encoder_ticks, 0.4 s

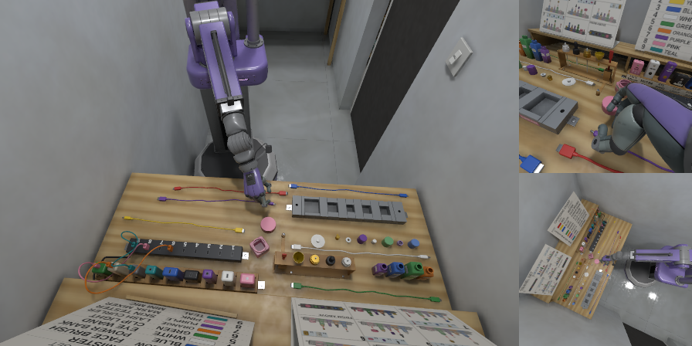R joints -9 71 17 22 -28 13, 643 169 65, 8 48 -87, 99 -16 1, 12, tips 17 27 104, 17 70 105, 6 36 87, -8 31 79, -18 32 70. Torso joints 692. Base. Camera 1076 106 891, -55 3 -83, 9 100 -2
1942,2858,17,2302,1733,2194,12,17,27,104,17,70,105,6,36,87,-8,31,79,-18,32,70,692,0,0,2048

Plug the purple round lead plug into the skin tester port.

1938,2820,23,2330,1761,2160,10,17,26,103,17,67,105,6,37,87,-9,31,78,-18,32,70,692,0,0,2048
